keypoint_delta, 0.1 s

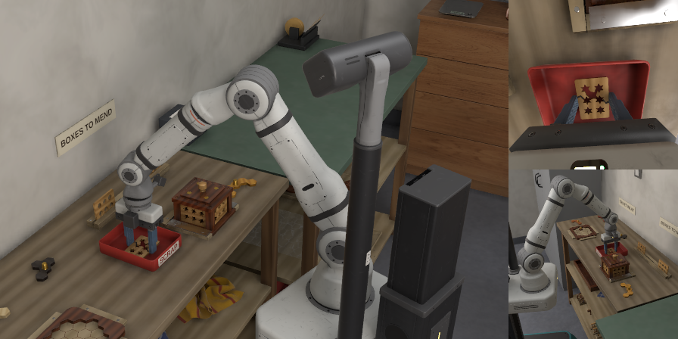R -279 1148 1544, -1 100 0, 89 1 -45, 57. Base. Camera 1167, 0 51 86, 100 -1 0

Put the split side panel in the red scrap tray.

R500500500488500506511500494 B500500500
